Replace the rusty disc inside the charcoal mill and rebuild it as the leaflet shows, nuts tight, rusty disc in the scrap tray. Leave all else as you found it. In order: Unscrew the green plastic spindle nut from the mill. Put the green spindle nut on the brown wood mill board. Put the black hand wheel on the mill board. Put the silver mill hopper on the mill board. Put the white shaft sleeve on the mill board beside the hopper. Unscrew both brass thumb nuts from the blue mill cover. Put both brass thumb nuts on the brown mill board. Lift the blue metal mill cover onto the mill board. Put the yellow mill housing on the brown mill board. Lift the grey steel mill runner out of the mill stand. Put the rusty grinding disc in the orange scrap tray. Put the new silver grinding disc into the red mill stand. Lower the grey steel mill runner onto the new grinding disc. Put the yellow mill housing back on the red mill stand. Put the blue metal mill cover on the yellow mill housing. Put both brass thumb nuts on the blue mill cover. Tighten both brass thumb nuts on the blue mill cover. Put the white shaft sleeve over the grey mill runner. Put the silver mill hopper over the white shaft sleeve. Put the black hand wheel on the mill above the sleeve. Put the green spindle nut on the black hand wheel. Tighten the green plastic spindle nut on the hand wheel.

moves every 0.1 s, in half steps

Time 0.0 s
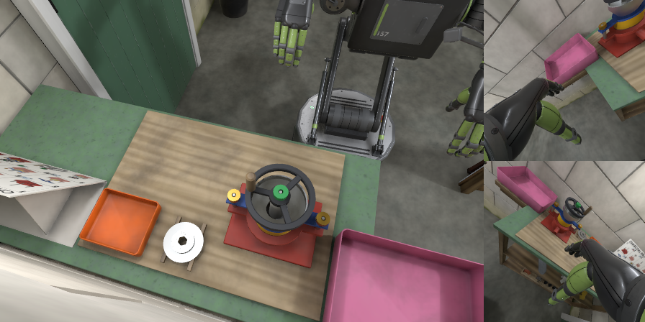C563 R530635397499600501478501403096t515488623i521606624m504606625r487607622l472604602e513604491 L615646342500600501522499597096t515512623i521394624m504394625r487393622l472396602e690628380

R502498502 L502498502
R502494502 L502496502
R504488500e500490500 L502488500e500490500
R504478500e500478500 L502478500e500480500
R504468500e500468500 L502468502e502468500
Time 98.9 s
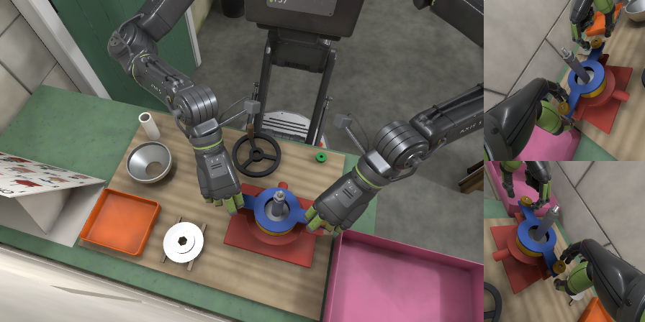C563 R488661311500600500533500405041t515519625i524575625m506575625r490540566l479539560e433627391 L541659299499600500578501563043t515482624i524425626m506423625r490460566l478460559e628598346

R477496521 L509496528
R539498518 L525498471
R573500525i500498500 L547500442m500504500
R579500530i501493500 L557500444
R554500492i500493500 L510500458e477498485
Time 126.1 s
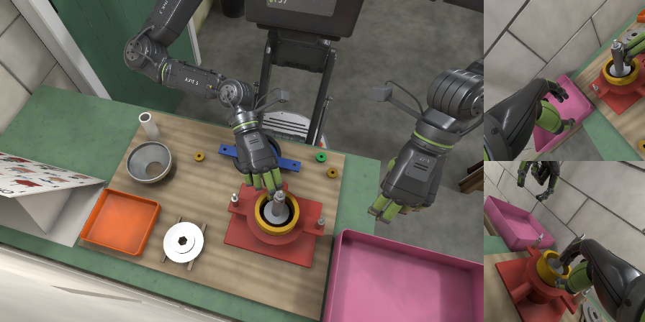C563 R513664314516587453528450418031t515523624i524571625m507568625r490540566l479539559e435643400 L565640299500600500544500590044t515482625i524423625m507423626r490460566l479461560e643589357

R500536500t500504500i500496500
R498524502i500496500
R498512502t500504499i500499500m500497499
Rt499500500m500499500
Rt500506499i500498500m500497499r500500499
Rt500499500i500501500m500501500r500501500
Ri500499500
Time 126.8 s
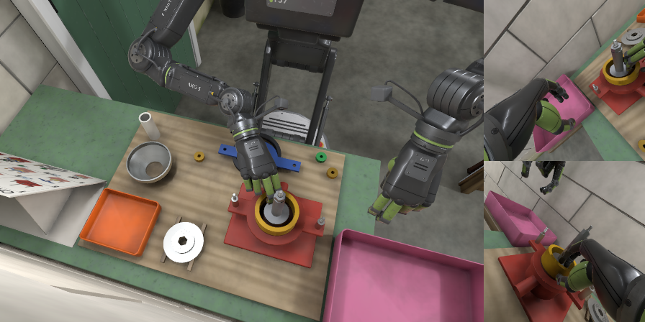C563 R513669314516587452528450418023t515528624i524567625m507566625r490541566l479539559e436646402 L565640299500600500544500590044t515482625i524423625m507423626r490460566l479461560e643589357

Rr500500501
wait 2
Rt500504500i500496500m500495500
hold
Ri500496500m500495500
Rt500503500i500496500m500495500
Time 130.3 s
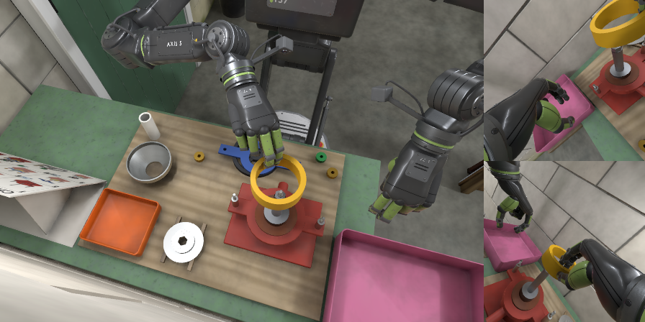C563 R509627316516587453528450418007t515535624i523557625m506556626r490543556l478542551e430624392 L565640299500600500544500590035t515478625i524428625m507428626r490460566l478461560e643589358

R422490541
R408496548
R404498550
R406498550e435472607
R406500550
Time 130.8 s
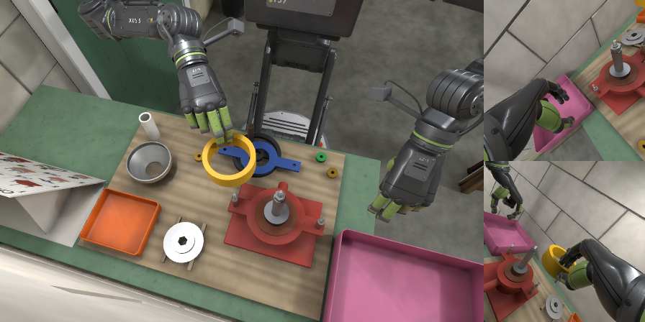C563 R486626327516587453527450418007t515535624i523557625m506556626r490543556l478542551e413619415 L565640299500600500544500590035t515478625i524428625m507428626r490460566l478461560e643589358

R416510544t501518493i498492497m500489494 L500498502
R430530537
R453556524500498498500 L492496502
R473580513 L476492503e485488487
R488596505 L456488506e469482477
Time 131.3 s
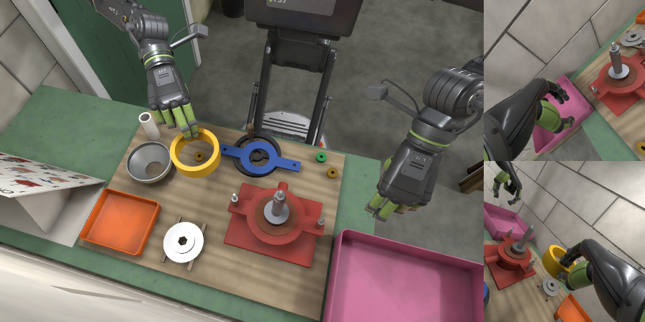C563 R470638335517587453528450418006t515535623i523557625m507556625r490543556l478542551e407616437 L562639299500600500544500590035t515478625i524428625m507428626r490460566l478461560e641588356

R496602502 L436482507e453482466
R500602502 L420478508e440480459
R502602502 L407476510e426476457
R502600502 L401474512e418476458
R500596502 L401474512e416474464
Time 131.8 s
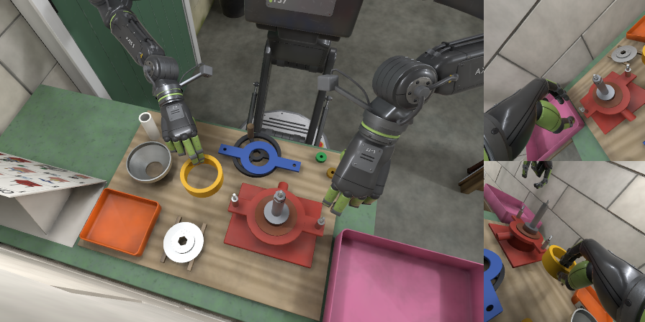C563 R469667336517587453528450418006t515535623i523557625m507556625r490543556l478542551e410629440 L540634301501600500544499590035t515478625i524428625m507428626r490460566l478461560e624582346

R500582502 L407474512
R502566502 L415478510
R504548502 L430488509
R502532502 L448504508
R502522500 L468514507
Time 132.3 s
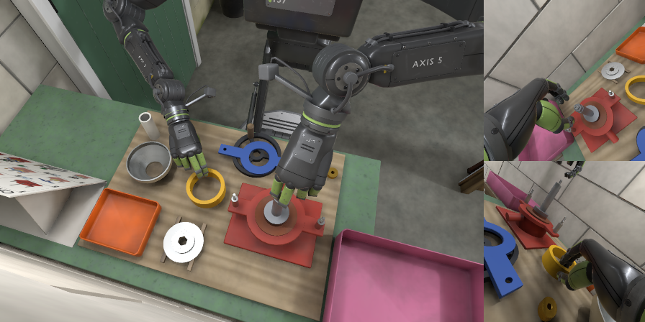C563 R469684336517587453528450418006t515535623i523557625m507556625r490543556l478542551e415639442 L519631303501600500544499590035t515478625i524428625m507428626r490460566l478461560e605578340

R502520500t500517494m498490495 L486522503498500502500
R504516502 L498518502
L502508502
R502498502 L502500502
hold
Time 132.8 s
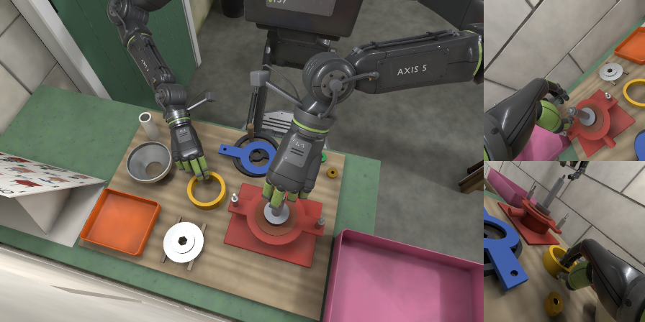C563 R470688336517587453528450418006t514535623i523557625m506556625r490543556l478542551e417641442 L516634303500600500544500590035t515478625i524428625m507428626r490460566l478461560e603580339

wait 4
L504498500
hold
L504498502
hold
hold
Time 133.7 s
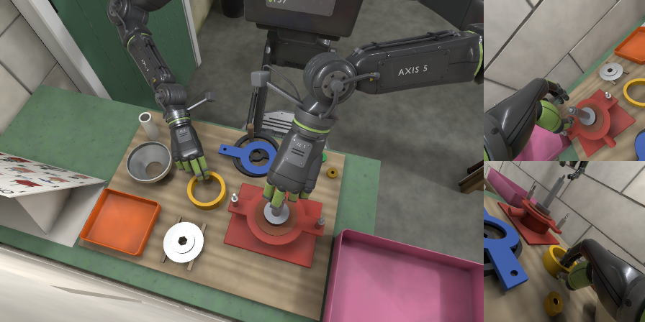C563 R469688336517587453528450418006t514535623i523557625m506556625r490543556l478542551e417641442 L517635303500600500544500590035t515478625i524428625m507428626r490460566l478461560e603580339

Rt501513496i500494498m500492496 L504510498
R500494500t500504499i500498500m500497499 L504524494
R502482500t500499500i500501500m500501500 L504536496502500500500e496516496
R502466502t500497500i499503500m499503500 L504544500e498518496
R504452504t500496500i499505500m499505500 L504544502500500502500e498520496
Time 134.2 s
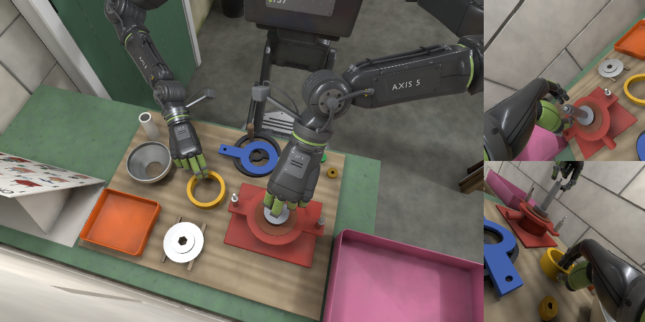C563 R469683336517587453528450418012t514532624i522559625m506558626r490543556l478542551e416639442 L517643302500600501544499590035t515478625i524428625m507428626r490460566l478461560e603584338

R504448504t500484500i500516500m500519499r500500503l500499504 L504540504
R502456502t500486500i501515500m500517499r500499504l500499503 L502528502
R502468502t500490500m500511499r500498507l501498506 L502518502
R502484502m500503500r500499504l500500503 L502510502
Rr500501503l500500503
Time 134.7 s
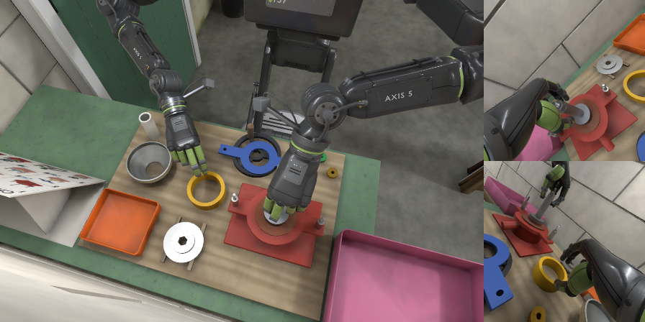C563 R469675336517587453528450418042t514518624i523575625m506575625r490541563l478540557e413634441 L517650302500600500544500590035t515478625i524428625m507428626r490460566l478461560e603587338

Rr500500502l500500502
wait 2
Rr500499502l500500501
hold
R504496500
Rl501499501
R504498500
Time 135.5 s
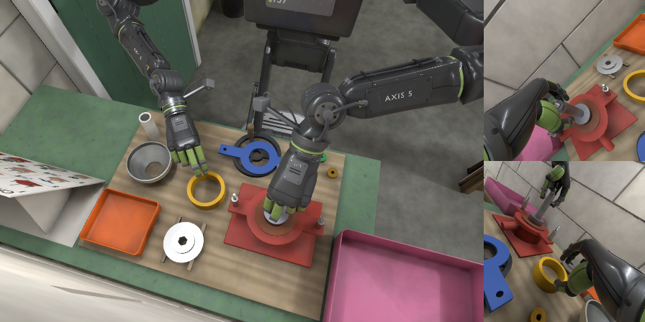C563 R470675336517587453528450418043t514518624i523575625m506576625r490540566l479539560e413634441 L517650302500600500544500590035t515478625i524428625m507428626r490460566l478461560e603587338

hold
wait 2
Lt500493500i500505500m500506500
hold
Li500505500m500506500
Lt500494500i500505500m500506500
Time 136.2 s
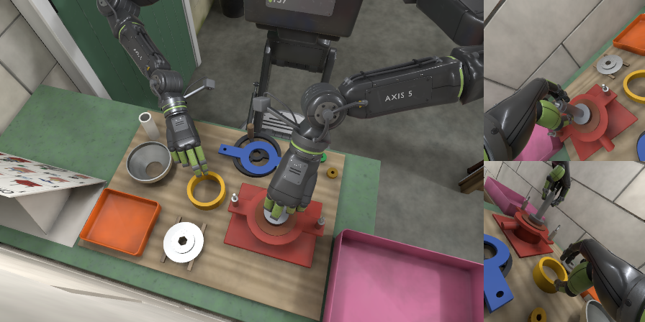C563 R470675336517587453528450418043t514518624i523575625m506576625r490540566l479539560e413634441 L517650302500600500544500590023t516472625i524433625m507434626r490460566l478461560e603587338

Li500505500m500506500
Lt499495500i500505500m500506500
Lt500498499i500501500m500502499
L502498502t501489496i499504498m499505497r500500499l501500499
Lt502480493i499508497m499510495r500500497l501500497
Lt502474490i498512496m499513494
Lr500500497l501500497
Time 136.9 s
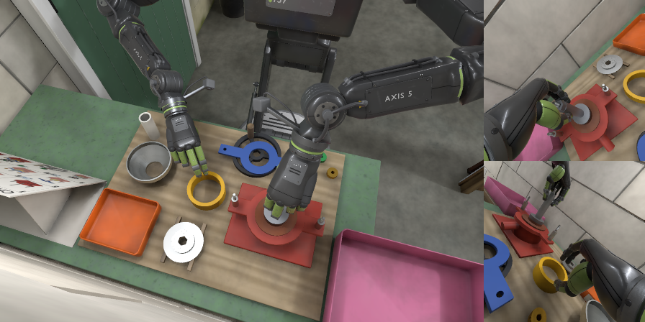C563 R470675336517587453528450418043t514518624i523575625m506576625r490540566l479539560e413634441 L517650302500600500544500590016t515468624i524437625m506437625r490460564l479461558e603588338

Lr500500497l501500497
Lt503476491
Lt502483495i499508498m500509497r500500497l500500498
Lr500500497l500500498
Ll500500498
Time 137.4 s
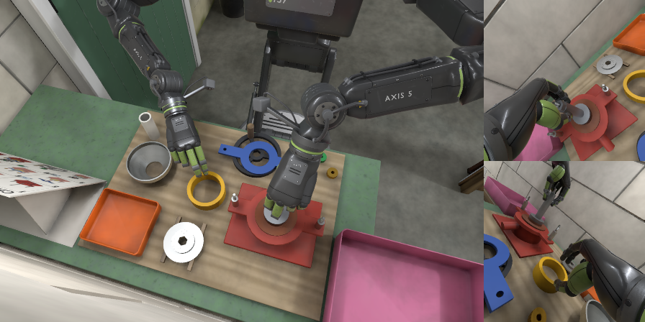C563 R470675336517587453528450418043t514518624i523575625m506576625r490540566l479539560e413634441 L517650302500600500544500590016t515468624i524437625m506437626r491460559l479461554e603588338

Lm500509496r500499498l500499498
L502498502500498500500
hold
Lr499499499l500499499
hold
hold
Lr500499499l500499499
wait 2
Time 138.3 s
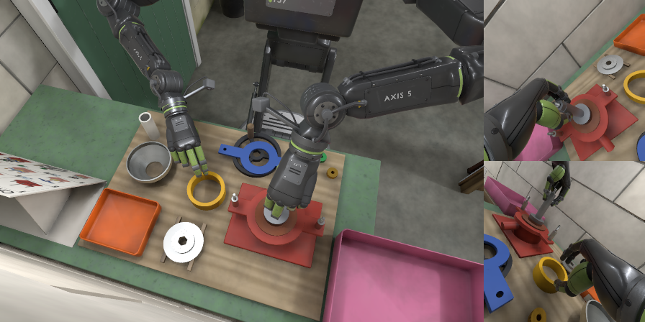C563 R470675336517587453528450418043t514518624i523575625m506576625r490540566l479539560e413634441 L517650302500600500543500590016t515468625i524438625m506438626r490458556l478458551e603587338

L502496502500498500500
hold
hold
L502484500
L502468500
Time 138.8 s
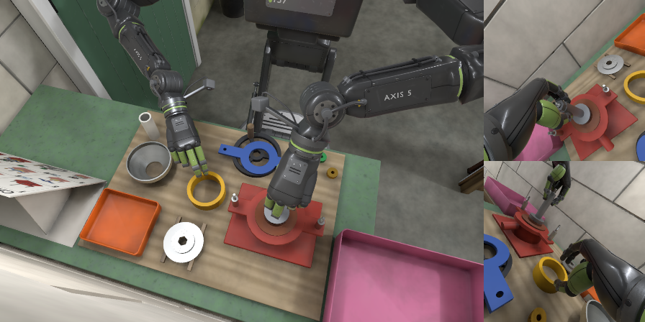C563 R470675335517587453528450418043t514518624i523575625m506576625r490540566l479539560e413634441 L517648302500600501542499591016t516468625i524437625m506438626r490458556l478458551e603587338

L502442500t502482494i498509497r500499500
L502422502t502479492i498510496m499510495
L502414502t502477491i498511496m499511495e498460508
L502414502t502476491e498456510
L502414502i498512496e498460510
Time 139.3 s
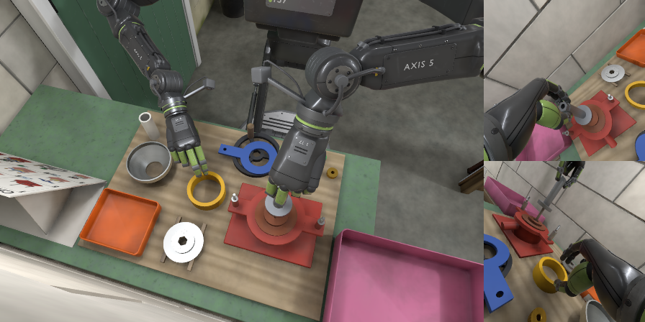C563 R470675336517587453528450418043t514518624i523575625m506576625r490540566l479539560e413634441 L517629302500600500543500591015t516467624i524437625m505438625r490457556l478458551e603578340

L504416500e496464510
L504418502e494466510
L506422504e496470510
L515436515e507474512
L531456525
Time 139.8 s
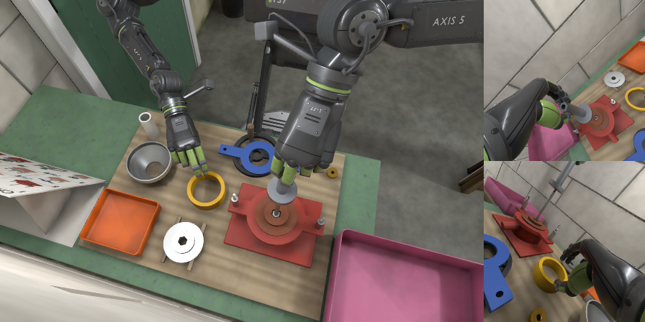C563 R469675335517587453528450418043t514518624i523575625m506576625r490540566l479539560e413634441 L519611304500600500543500590015t516467624i524437625m505438625r490457556l478458551e604570343

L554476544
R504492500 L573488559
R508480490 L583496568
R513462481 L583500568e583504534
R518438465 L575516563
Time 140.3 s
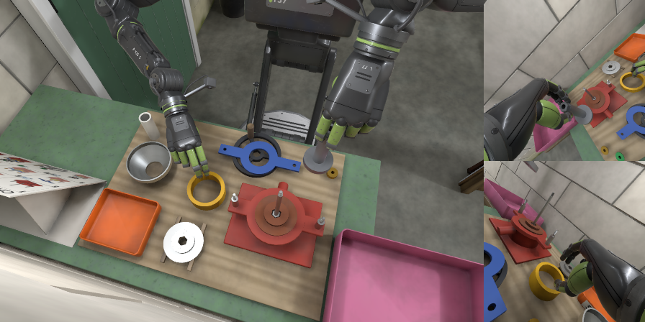C563 R471670332517587453528450418043t514518624i523575625m506576625r490540566l479539560e413633438 L538610320499600500543501590015t516467624i524437625m505438625r490457556l478458551e623570349

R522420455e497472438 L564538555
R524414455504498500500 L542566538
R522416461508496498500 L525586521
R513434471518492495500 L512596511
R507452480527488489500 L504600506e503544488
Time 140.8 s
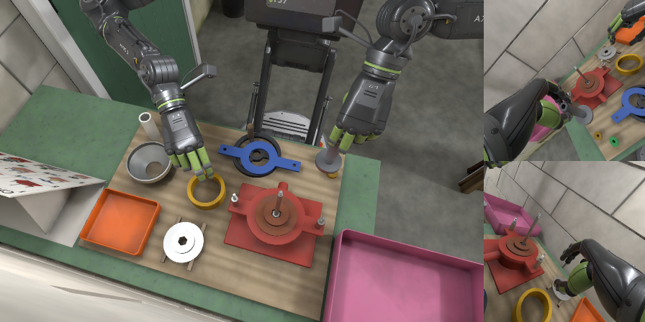C563 R476651322521590463530458415043t514518624i523575625m506576625r490540566l479539560e412623422 L547632327500600500543500591015t516467624i524437625m505438625r490457556l478458551e634580352

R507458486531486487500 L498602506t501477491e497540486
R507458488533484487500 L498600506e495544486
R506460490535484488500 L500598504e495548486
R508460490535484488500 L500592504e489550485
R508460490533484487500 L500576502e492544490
